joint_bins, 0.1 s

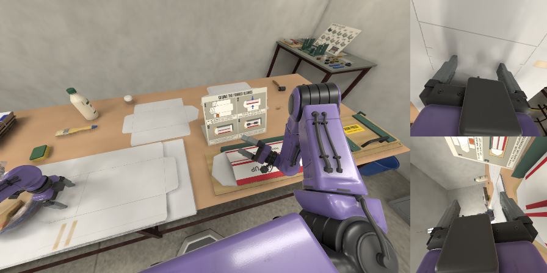R joints 114 22 -25 115 -114 127 48, 455 -318 1001, 77 63 -4, -2 -3 -100, 94. L joints 90 62 54 60 -51 -69 -80, 513 554 861, 0 1 -100, -100 4 0, 93. Torso joints 834. Base. Head -17 50. Camera 121 -24 1546, 62 -19 -76, -29 -96 0

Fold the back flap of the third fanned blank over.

128 107 130 124 149 114 149 254 131 129 128 140 121 129 141 254 128 128 128 128 128 128
